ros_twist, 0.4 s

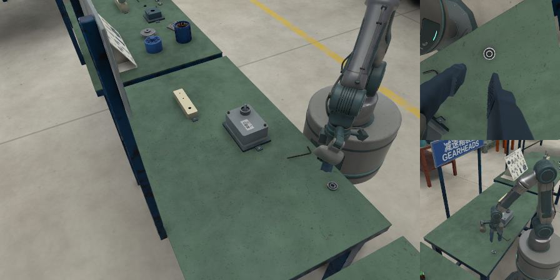R 358 91 921, 9 3 -100, 90 43 9, 43. Base. Camera 1029 326 1717, -46 -53 -72, -71 70 -6

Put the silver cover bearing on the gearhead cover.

twist: {linear: {x: -0.004, y: 0.064, z: -0.104}, angular: {x: 0.00, y: -0.02, z: 0.04}}
gripper: {position: 0.043}
cmd_vel: {linear: {x: 0.000, y: 0.000}, angular: {z: 0.000}}
